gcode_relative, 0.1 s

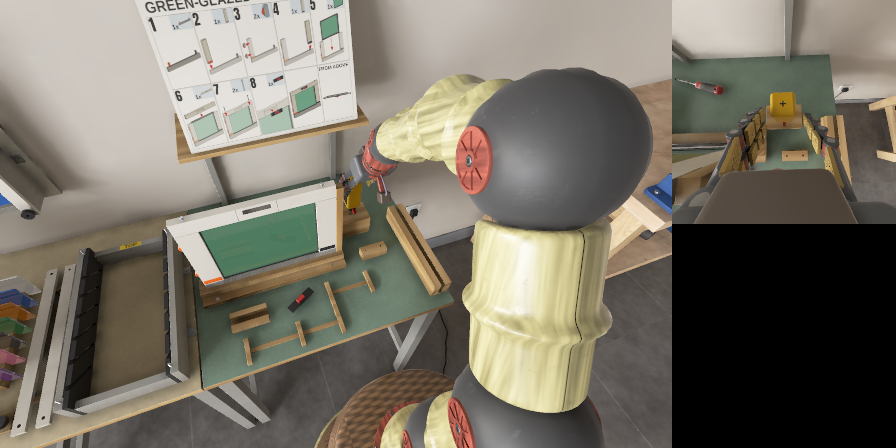R 634 -99 232, 50 0 -87, 1 -100 1, 62. Base. Head -19 52. Camera 48 166 871, 59 -20 -79, -32 -95 0

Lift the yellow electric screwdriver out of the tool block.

G4 P0
